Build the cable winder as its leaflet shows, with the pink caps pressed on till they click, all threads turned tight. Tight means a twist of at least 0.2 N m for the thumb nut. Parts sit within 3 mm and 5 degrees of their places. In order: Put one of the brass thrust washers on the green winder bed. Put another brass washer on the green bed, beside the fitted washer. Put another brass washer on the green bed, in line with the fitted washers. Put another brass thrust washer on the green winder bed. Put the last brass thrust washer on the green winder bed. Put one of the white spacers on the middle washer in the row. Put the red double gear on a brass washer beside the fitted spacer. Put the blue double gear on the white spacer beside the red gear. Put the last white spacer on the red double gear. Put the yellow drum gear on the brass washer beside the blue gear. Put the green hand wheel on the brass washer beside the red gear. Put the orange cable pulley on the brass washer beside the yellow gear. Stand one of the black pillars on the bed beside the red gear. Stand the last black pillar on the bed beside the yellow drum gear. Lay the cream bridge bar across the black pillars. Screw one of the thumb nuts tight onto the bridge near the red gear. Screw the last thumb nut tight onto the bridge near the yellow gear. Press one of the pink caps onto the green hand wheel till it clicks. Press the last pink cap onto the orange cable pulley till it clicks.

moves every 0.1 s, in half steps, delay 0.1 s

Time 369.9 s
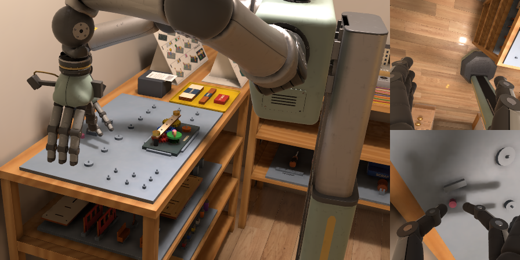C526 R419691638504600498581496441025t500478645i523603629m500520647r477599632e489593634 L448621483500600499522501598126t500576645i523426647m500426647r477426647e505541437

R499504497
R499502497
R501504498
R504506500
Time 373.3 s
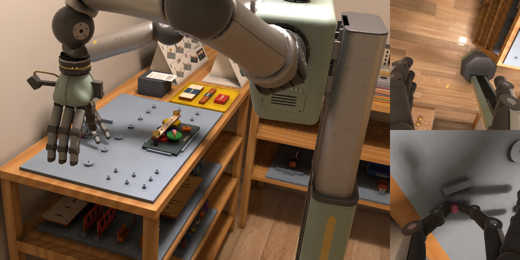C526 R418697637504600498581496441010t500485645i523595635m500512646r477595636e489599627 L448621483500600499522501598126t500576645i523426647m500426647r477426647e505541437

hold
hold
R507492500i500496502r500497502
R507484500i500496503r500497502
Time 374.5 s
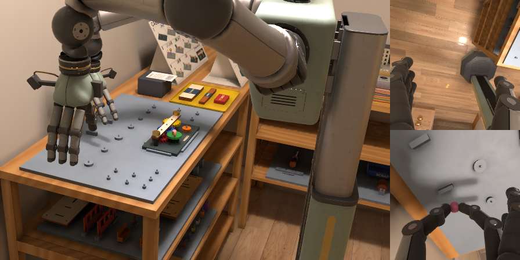C526 R429677639503600498575497434010t500485645i523584642m500512646r477586642e496580656 L448621483500600500522501598126t500576645i523426647m500426647r477426647e505541437

R611496516498522499500e567480587
R612500518499522497500
R611502520499522497500i500497501
R608500521498522499500
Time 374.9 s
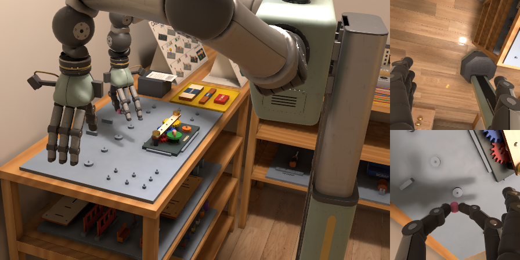C526 R455675644502600497562497422010t500485645i523581644m500512646r477586642e516575681 L448621483500600500522501598126t500576645i523426647m500426647r477426647e505542437

R606500520498522499500
R609500519499522497500
R609504519499522497500
R606508520500522500500e583506544
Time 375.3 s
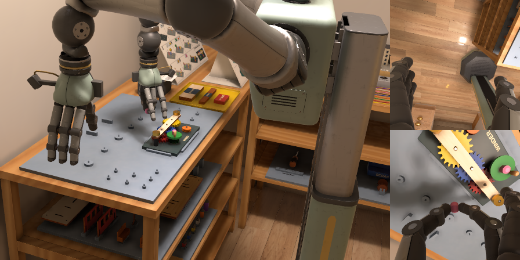C526 R475675648501600497550496413010t500485645i523578645m500512646r477586642e530577691 L448621483500600499522501598126t500576645i523426647m500426647r477426647e505542437

R605520519500522500500
R598532518498520499500
R583540516499518497500
R562536513501514498500
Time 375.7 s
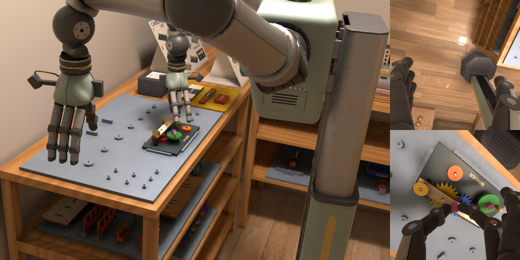C526 R499680653501600496533496406010t500485645i523578645m500512646r477586642e552581700 L448621483500600499522501598126t500576645i523426647m500426647r477426647e505541437

R540526507500508500500
R520514502
hold
R504500500
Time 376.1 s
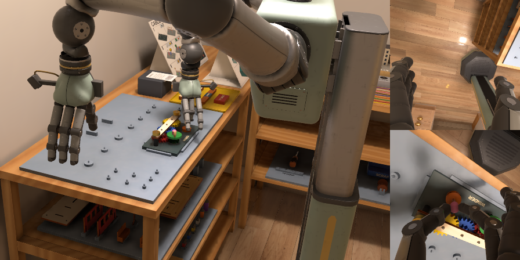C526 R506685654501600496528496404010t500485645i523578645m500512646r477586642e556583702 L448621483500600499522501598126t500576645i523426647m500426647r477426647e505541437

hold
hold
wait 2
R498498499
R497500498
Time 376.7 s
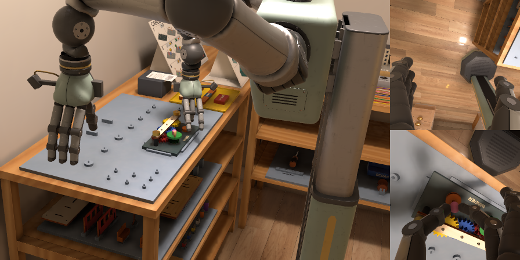C526 R506685654501600496529496404010t500485645i523578645m500512646r477586642e556583702 L448621483500600499522501598126t500576645i523426647m500426647r477426647e505541437

hold
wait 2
R502500501
R501502503
R502504501
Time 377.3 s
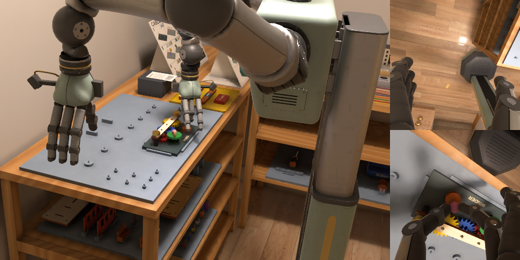C526 R506685654501600496529496404010t500485645i523578645m500512646r477586642e556583701 L448621483500600499522501598126t500576645i523426647m500426647r477426647e505541437

R502504501
R502504501
R503506499
R503506499
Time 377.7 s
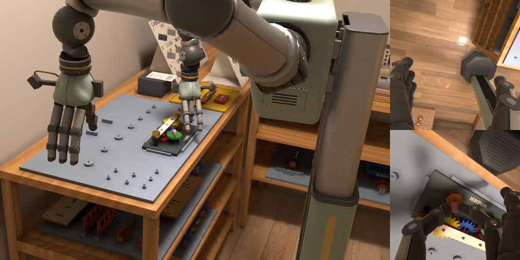C526 R506687655501600496529496404010t500485645i523578645m500512646r477586642e555584701 L448621483500600499522501598126t500576645i523426647m500426647r477426647e505541437

R503506499
R501506498
R501508498
R503508499
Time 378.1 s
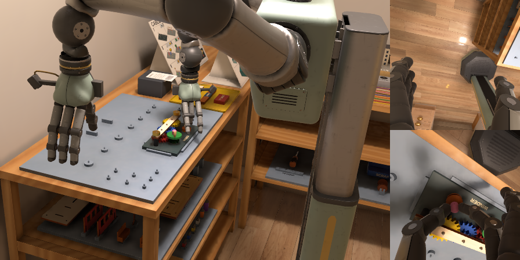C526 R506689654501600496529496404010t500485645i523578645m500512646r477586642e555585701 L448621483500600499522501598126t500576645i523426647m500426647r477426647e505541437

R502508501
R502506501
R503498499
hold
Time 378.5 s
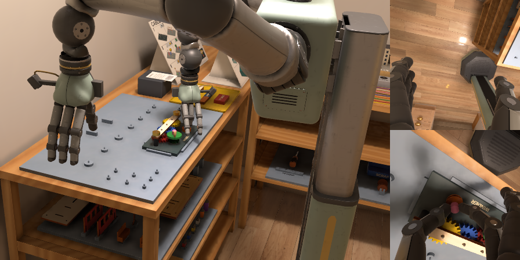C526 R506690655501600496529496404010t500485645i523578645m500512646r477586642e555585701 L448621483500600499522501598126t500576645i523426647m500426647r477426647e505541437

hold
hold
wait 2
Ri500499500m500492497
Rt500502499m500497499
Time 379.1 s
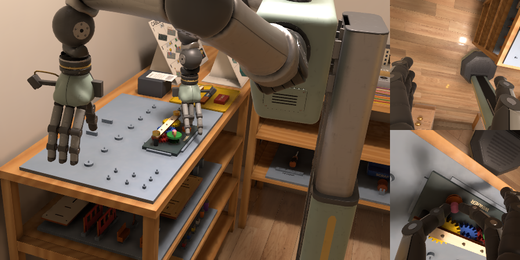C526 R506690655501600496529496404012t500484645i523578645m500514647r477586642e555585701 L448621483500600499522501598126t500576645i523426647m500426647r477426647e505541437

Rt500499500i500501500m500501500
Ri500501500
Rt500499500
Rt500499500m500501500
Rt500497500m500502500
Rt500496500m500504500
Rm500503500
Rt500498500i500511494m500503500r500508495
Ri500514492r500512491
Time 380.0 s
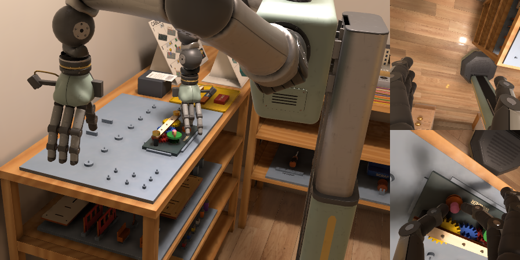C526 R506690655501600496529496404020t500480645i523579645m500517647r477586642e555585701 L448621483500600499522501598126t500576645i523426647m500426647r477426647e505541437

R502496501i500514492
R502494501i500513491r500510492
R500492500i500511492r500507494
R501490498i500509493
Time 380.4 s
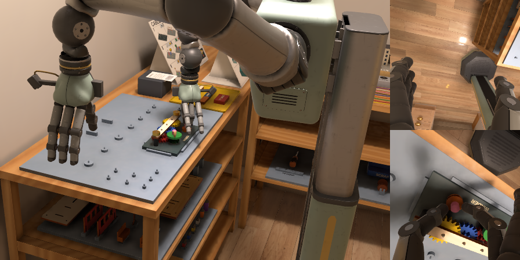C526 R506689655501600496529496404021t500480645i523597634m500518647r477600632e555585701 L448621483500600499522501598126t500576645i523426647m500426647r477426647e505541437

R503490499
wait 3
Rt500503500m500497500
Rt500505500m500495500
Rm500495500
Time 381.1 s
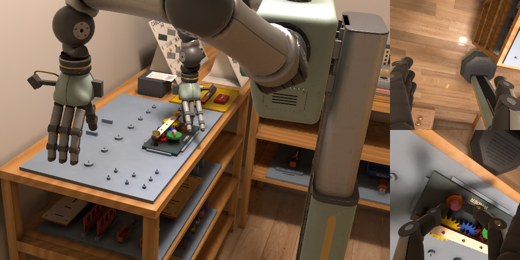C526 R506688655501600496529496404019t500481645i523602630m500518647r477602629e556584701 L448621483500600499522501598126t500576645i523426647m500426647r477426647e505541437

Rt500505500m500495500
Rt500505500m500495500
Rt500505500m500495500
Rt500505500m500494500
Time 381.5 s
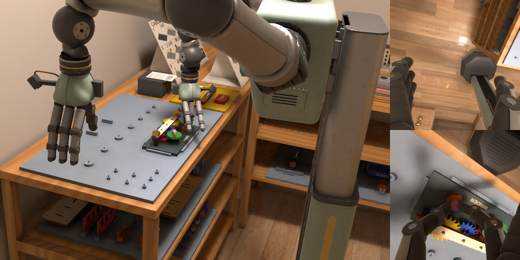C526 R506688655501600496529496404008t500486645i523602630m500512647r477602629e555584701 L448621483500600499522501598126t500576645i523426647m500426647r477426647e505541437

Rt500504498m500493497
R501502498t500505498i500499501m500491496r500498502
R501508498t500507497i500498502m500489495r500496503
R503512499m500492497r500496504
R504516500i500498502r500496503
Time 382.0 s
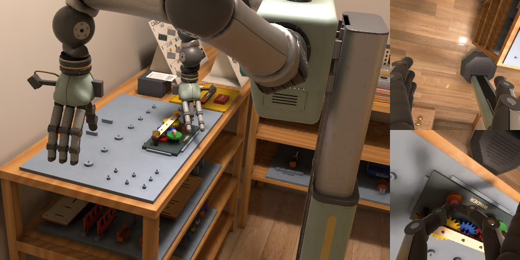C526 R505688654501600496529496404002t500489644i523602630m500508646r477601631e555584701 L448621483500600499522501598126t500576645i523426647m500426647r477426647e505541437

R503522502
R506526501r500500499
R506526501
hold
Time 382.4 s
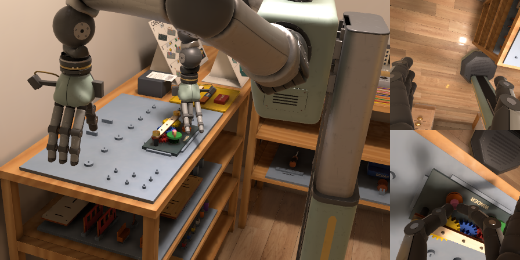C526 R505689654500600496529496404004t500488644i523600632m500510645r477594636e555585701 L448621483500600500522501598126t500576645i523426647m500426647r477426647e505541438

hold
R506516501t500505499m500492498r500504497
R506510501t500502500m500496500r500502499
R506506501t500499500m500499500r500499500
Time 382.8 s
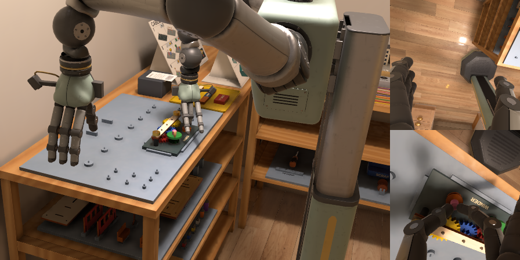C526 R505689654500600496529496404004t500488644i523600632m500510645r477595635e555585701 L448621483500600500522501598126t500576645i523426647m500426647r477426647e505541438

R506506501m500501500r500499501
R506506501t500499500r500498501
Rt500498500m500501500r500497502
R504506500t500497500m500503500r500499501
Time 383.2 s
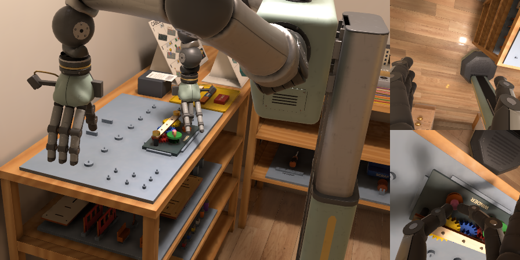C526 R505688655501600496529496404006t500488644i523600632m500511645r477596635e555585701 L448621483500600499522501598126t500576645i523426647m500426647r477426647e505541438

R504508500t500495500m500505500
R504510500t500494501m500505501
Rm500505501
Rt500496501
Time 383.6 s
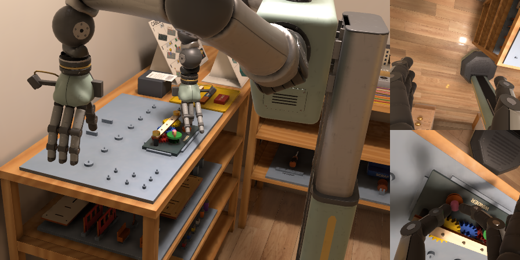C526 R506690655501600496529496404013t500484644i523600632m500515645r477593637e555585701 L448621483500600499522501598126t500576645i523426647m500426647r477426647e505541437

Rt500499500i500501499m500501500r500503498
Ri500502498m500500501r500505496
Rt500500501m500501501r500505496
Ri500503497r500505496
